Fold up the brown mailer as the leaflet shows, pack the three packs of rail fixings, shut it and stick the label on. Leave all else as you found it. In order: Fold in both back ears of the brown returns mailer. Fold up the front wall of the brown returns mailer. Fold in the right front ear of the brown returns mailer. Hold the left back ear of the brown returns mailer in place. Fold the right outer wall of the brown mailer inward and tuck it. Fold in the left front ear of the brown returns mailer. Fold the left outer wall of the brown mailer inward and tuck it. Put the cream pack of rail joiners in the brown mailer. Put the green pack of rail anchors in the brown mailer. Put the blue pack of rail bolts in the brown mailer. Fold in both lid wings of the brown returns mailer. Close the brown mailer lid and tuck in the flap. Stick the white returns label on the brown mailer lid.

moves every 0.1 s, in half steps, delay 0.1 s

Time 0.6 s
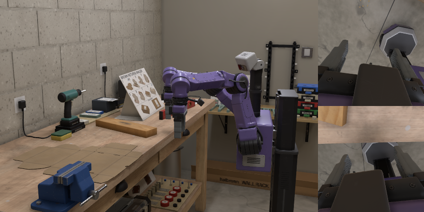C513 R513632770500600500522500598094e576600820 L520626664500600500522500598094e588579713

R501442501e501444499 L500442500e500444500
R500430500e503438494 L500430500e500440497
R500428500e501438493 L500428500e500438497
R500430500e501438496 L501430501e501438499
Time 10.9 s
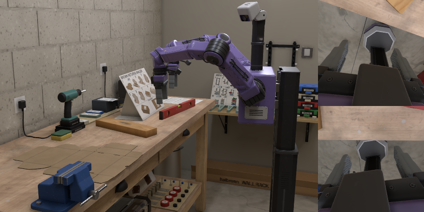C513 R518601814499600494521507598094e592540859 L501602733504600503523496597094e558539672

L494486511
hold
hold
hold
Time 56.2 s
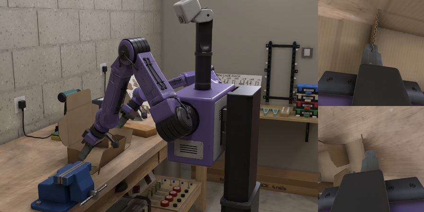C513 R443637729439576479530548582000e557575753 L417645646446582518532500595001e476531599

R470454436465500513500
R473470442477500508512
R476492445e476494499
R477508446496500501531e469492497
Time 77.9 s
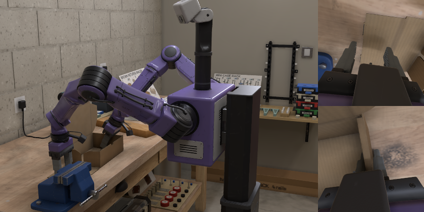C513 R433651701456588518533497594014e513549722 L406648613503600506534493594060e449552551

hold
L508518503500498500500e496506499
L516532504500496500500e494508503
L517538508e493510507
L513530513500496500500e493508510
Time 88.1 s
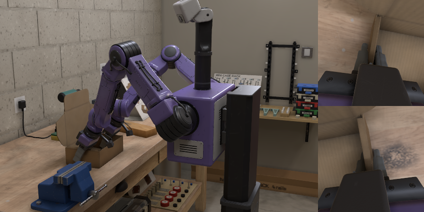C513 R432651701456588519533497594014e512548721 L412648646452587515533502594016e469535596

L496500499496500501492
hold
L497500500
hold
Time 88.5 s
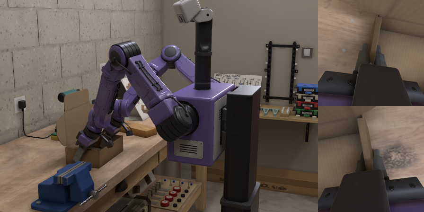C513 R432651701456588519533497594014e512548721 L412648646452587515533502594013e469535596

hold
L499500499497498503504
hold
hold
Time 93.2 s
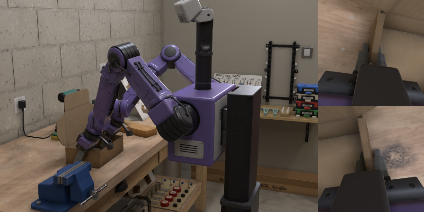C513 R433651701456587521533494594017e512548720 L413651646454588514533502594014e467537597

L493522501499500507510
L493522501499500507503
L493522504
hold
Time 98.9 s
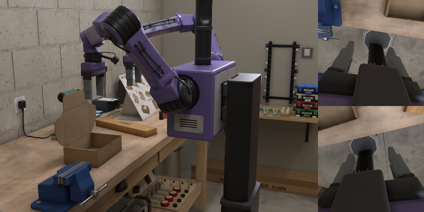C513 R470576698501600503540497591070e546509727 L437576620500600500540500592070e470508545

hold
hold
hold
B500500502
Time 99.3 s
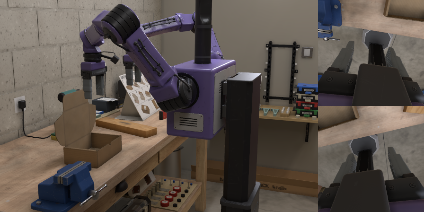C513 R470576698501600503540497591070e546509727 L437576621500600500540500592070e470507545

B500500506
B500500513
B500500521
B499500529
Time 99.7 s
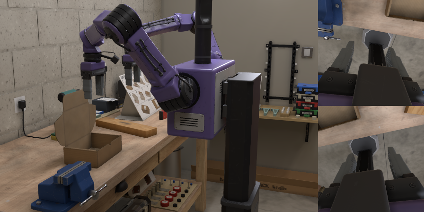C513 R468576696501600502538497592070e545509727 L437576618500600500538500593070e472507544

B499500537
R500500497 B499500543
L501498496 B499500550
R499500499 B499500556
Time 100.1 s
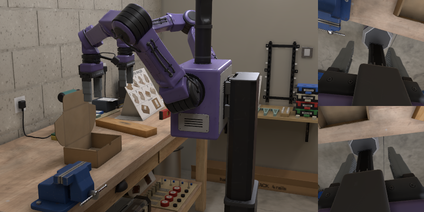C513 R460576685501600503527497596070e531509725 L438576604500600500526500597070e482507534

B499500562
B500500570
R494508508 B499500575
B499500577
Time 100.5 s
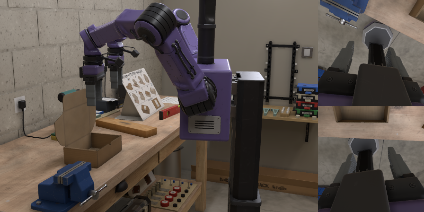C513 R450575664500600504509496600070e512510722 L444575581500600501508499600070e498507525

R496508521 B498500580
B498500584
R513492487501498501500 L513496487 B498500587
B498500590
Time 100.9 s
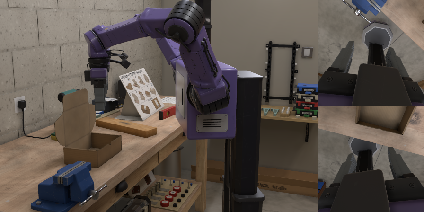C513 R442576646500600502486498599070e491509708 L455575564500600499485501599070e523507513

B498500592
B499500594
B500500596
B499500595
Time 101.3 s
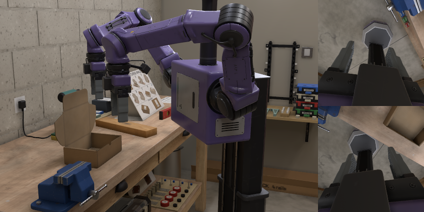C513 R440575613499600504464495593070e475509697 L471576535500600502464498593070e543507511

R487506538 B498500592
B498500590
B498500588
B498500586
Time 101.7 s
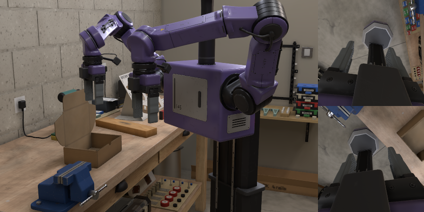C513 R441576595499600501442499581070e458510675 L490574527501600498442502581070e570507513

B498500584
B499500580
R504496507 B499500576
B500500572
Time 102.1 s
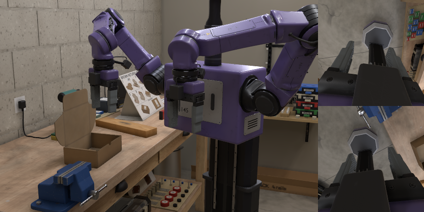C513 R457575561497600503423496564070e447509645 L522576508499600501423499564070e601508522

B499501564
B499501558
L501504490 B498501551
B498501545
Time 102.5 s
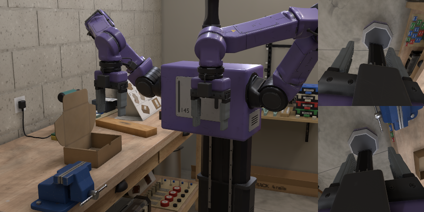C513 R464576549498600501414498550070e444509628 L536576507501600500414501550070e617507531

R508496500 B498501539
B499501532
B499501525
L492498503 B500501517
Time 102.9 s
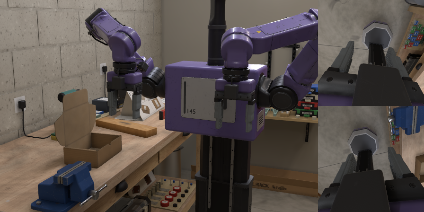C513 R472576542497600501409497542070e444509618 L548575507500600500409500542070e625508538

R497502497500502500500 L496502496 B500501510
B499501506
L501500499 B494501510
B486500522
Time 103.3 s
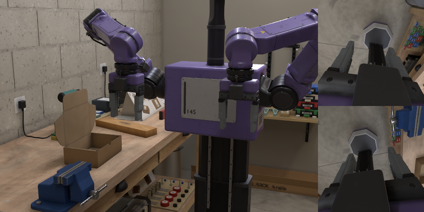C513 R474576539497600501409497541070e444509617 L551576506500600500408500540070e626507540

B478500537
R504498507 L506496508 B471499552
B465498564
R508498500 B460498575
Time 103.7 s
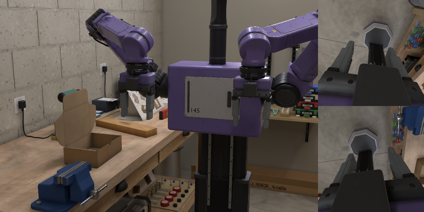C513 R487576541497600501405497530070e449509614 L567576517500600500404500529070e639507559

R506498500500498500500 B455497581
L501500501 B451496586
B448495590
R501498504 B447494589
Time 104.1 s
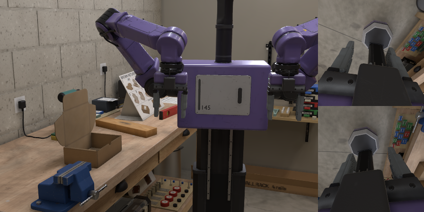C513 R513576545497600501400497507070e459509608 L596576540500600500400500507070e657507597

B447494587
R499500501 B449494583
B453495578
L494500497 B457495571
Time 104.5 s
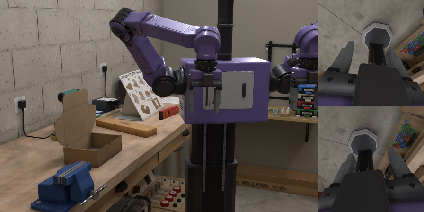C513 R538576558497600499401497484070e471509606 L620576573500600500401500484070e665508642

R496502496 B462496562
B467496552
L497500497 B474497541
B481498531
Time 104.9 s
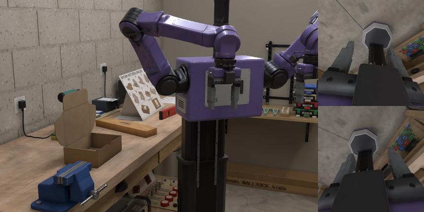C513 R552576570497600499405497468070e478509606 L631576597500600500405500468070e665507672

R496502496 B489498519
L497502492
B497498498
R499502496 B495498488
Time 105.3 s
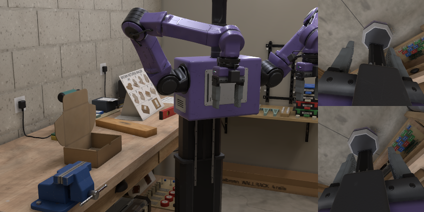C513 R553576572497600499406497466070e479509607 L632576601500600500406500466070e664507678

R499500501500502500500 B490498476
R496496507 L496496504 B486499463
B482499452
R494498503 B480499441
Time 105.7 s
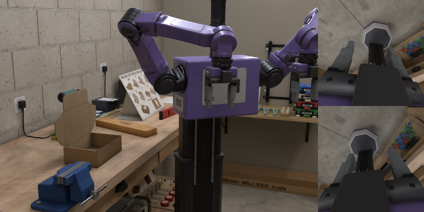C513 R544576577497600499404497473070e472509618 L624576600500600500404500473070e661507674

R494500500 B477500432
L499502499 B474501422
L500500500500502500500 B471501414
L497498503 B469502408
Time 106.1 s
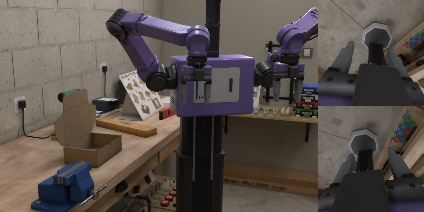C513 R526576587497600500401497488070e463509635 L609576599500600500401500487070e657507668

B467502402
B466503398
R499500501 B465503397
R500500500 B465504396
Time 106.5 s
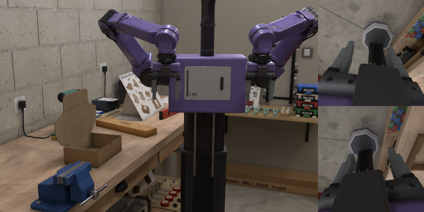C513 R497576613497600500401497514070e448509679 L580576602500600500401500514070e644507655

L501500501 B465504398
B465504400
B465504405
B467504409
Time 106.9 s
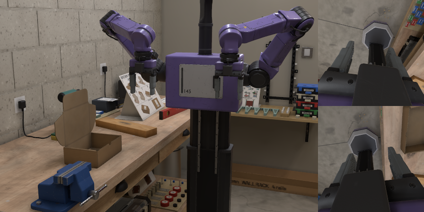C513 R478576643498600501408497538070e447509719 L555576612500600500408500538070e631507647

B469504414
B472504422
B474503430
R503500497 L503500497 B477503440
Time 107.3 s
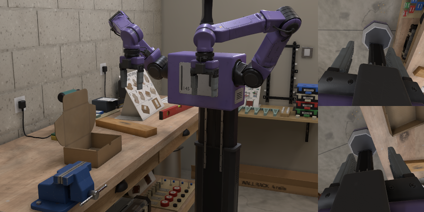C513 R467576672498600501418497557070e453509753 L537575625500600500418500557070e617507643

B480503450
B483502459
R501500496 L503502497 B487502470
B491502479
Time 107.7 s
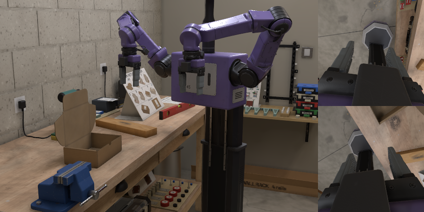C513 R465576690498600502426497567070e461509771 L528575634500600500426500567070e610507642

B495502489
R500502494 L501502496500498500500
hold
L501500499
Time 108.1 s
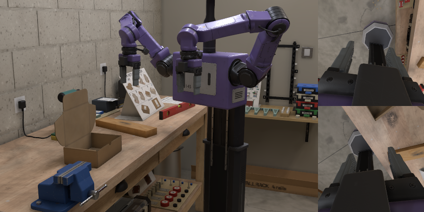C513 R465576692498600502427497568070e462509774 L527576636500600500427500568070e609507642

hold
hold
hold
hold
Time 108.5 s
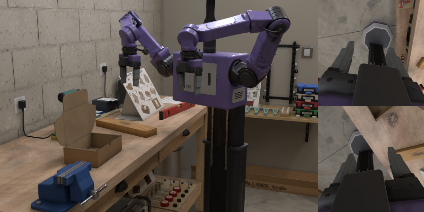C513 R465576692498600502427497568070e462509774 L527576636500600500426500568070e609507643

hold
hold
R493514516497504500497 B500500500
R484532530494506500500e472530540
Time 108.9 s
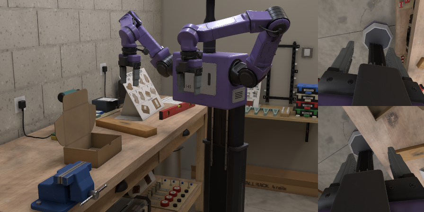C513 R465576692498600502427497568069e462509774 L527576635500600500426500568070e609507642

R483568537483506492500e443566565
R486602534472502483500e426598582
R494634523460498472500e419630592
R499652516453496465500e426652599
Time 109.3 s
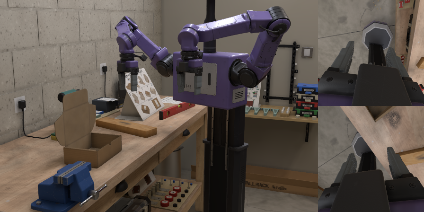C513 R463589697504599491429509570067e453520784 L527576636500600500426500568070e610507642

R494656523452500463500e445672612
R482650541455508466500e473688629
R460634571465520473500e510708646
R442616595476532482500
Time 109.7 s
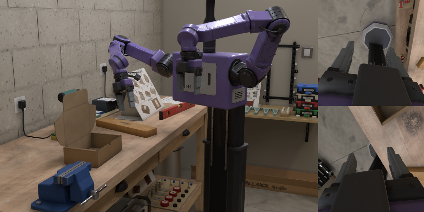C513 R460611702521592468434538566067e446546802 L527576635500600500426500568070e610507642

R429594613489540489500e591750639
R421580624497544494500e620732612
R414566634507548499500e633684588
R407556644514552503500e633628571
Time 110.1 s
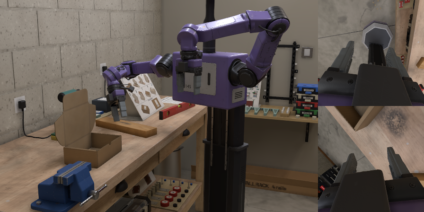C513 R449624718519589458451545575067e461582822 L527576636500600500426500568070e610507642

R401546653518556507500e622584554
R400538660523558511500e606550544
R398526664527560516500e591528537
R398518667531562520500e576514531
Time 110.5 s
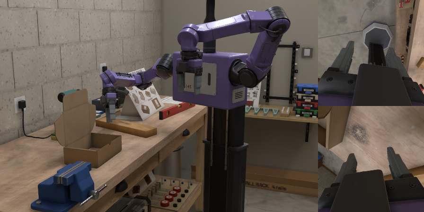C513 R434630740504593463473537589067e479593829 L527576636500600500426500568070e609507642

R400506668534562525500e566508524
R402496671538564530500e558502521
R407486673541564535500e551500517
R410480673542564540500e545498514
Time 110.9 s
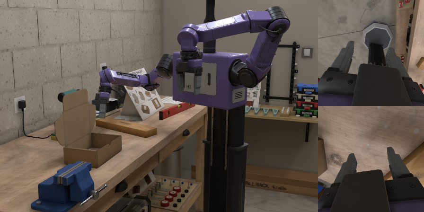C513 R420631765482597481500519598067e488595833 L527576636500600500426500568070e609507642

R411474674542564545500e542502511
R414474671541562547500
R422478660535556544500e533490513
R432486641528548540500e525482514
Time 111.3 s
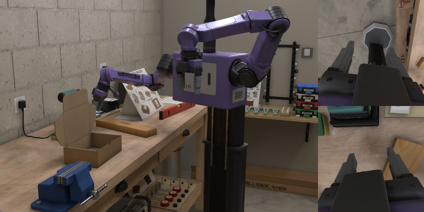C513 R407628790460591510529502596067e495595835 L527576636500600500426500568070e609507642

R443496613520538531500
R456504586513526521500e511480511
R472504554507516513500e504484507
hold
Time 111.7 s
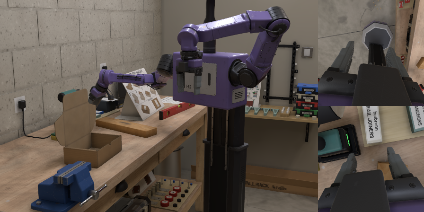C513 R400628805451584524544500590067e497592836 L527576636500600500426500568070e609507643

hold
R496498504
hold
hold
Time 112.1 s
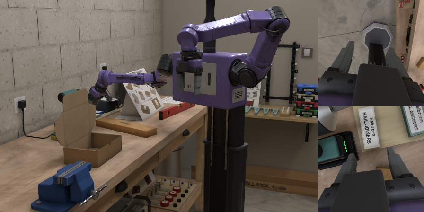C513 R399628806450583526545500589067e497591837 L527576636500600500426500568070e609507642

R493518507500500500497
R483538514
R473566524e489488503
R463582531e482480504
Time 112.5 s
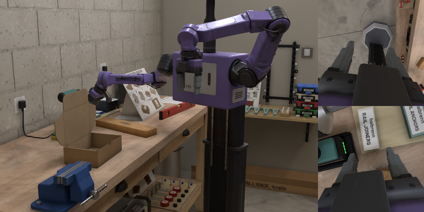C513 R397632808451583526545499589064e496591836 L527576636500600500426500568070e609507642

R460584531
R462576527
R469560520
R476544513
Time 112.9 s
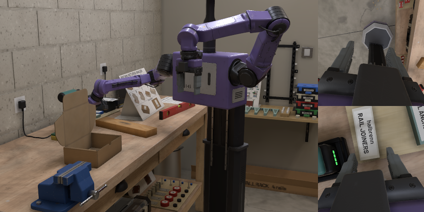C513 R391644812451583526546499589064e492589836 L527576636500600500426500568070e609507642

R482532507
R486522506
hold
R496506501499500501460
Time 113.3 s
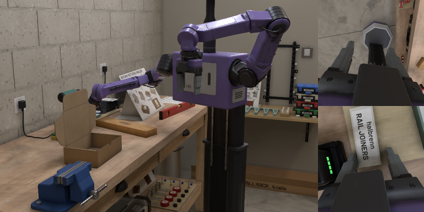C513 R389649813451583526545499589064e490589836 L527576636500600500426500568070e609507642

R499502501499500501460
R500502500500500500460
R501502501500500500490
R500502500500500500490
R500502500500500500490
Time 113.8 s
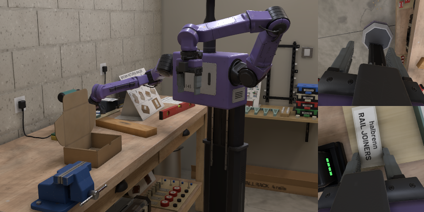C513 R388649813450583526545500589049e490589836 L527576636500600500426500568070e609507642

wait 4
R508486497
R518470493
R537446486e534500508
R557424477e545498511
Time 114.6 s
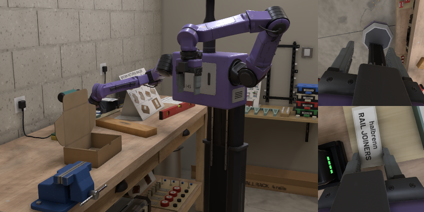C513 R390646812451583525545500589049e492589836 L527576636500600500426501568070e609507642

R583404465503502497500e554494514
R606392450504502490500e547482516
R620400431514502469500e493454513
R624416409523500446500e429424506
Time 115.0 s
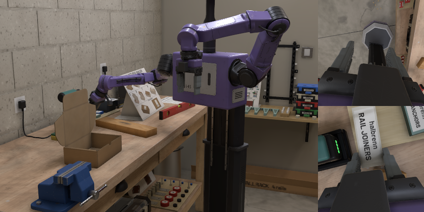C513 R404632806454585527546497589049e499587839 L527576636500600500426500568070e609507643

R620432385527492428500e373404489
R615442366527482419500
R609446351518470422500
R606448340507460428500
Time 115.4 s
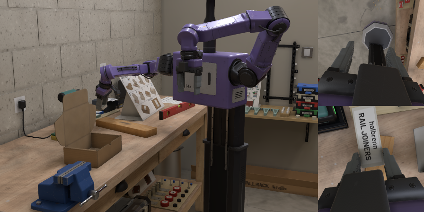C513 R421622789485592536535471589049e480572836 L527576636500600500426500568070e609507642

R605450333491452438500
R602452327479446445500
R596454325467442453500
R590456322459440462500
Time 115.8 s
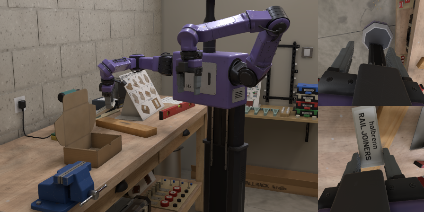C513 R436615764504596529502471596049e463566827 L527576636500600500426500568070e609507642

R585458319452436469500
R579460313445434476500
R568464310442430484500
R555470309438430492500
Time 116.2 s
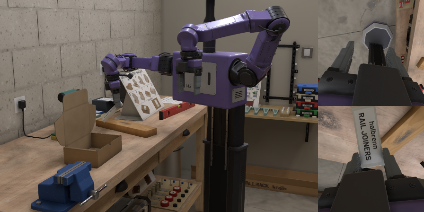C513 R448610737513599508467497594049e453563816 L527576636500600500426500568070e609507642

R537478310438428503500
R518486312438430514500
R493496318439430527500e456490419
R467508323442434538500e462500419
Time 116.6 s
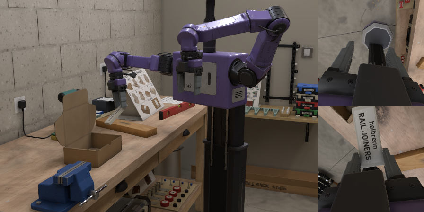C513 R453607713513598486440519577049e446561807 L527576636500600500426500568070e609507642

R441522333448438550500e466512424
R419534343452444559500e472518429
R409546364459452561500e477522438
R411554388465462558500e483528452
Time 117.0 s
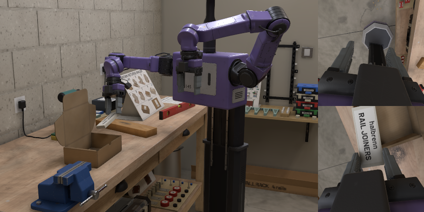C513 R445611689498593463415518549049e441561794 L527576636500600500426500568070e609507643

R426556418475472548500
R446552446482482535500
R469536469489490523500
R483520486
